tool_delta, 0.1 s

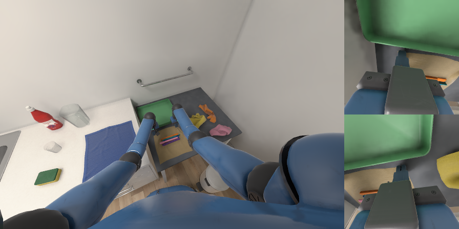R 36 842 538, 0 100 0, 92 0 40, 2. L -151 842 459, 0 100 0, 92 0 40, 0. Base. Head -10 52. Camera 1636, 0 79 62, 100 0 0

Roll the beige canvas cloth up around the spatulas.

R500496503500500500502 L500503503500500500500
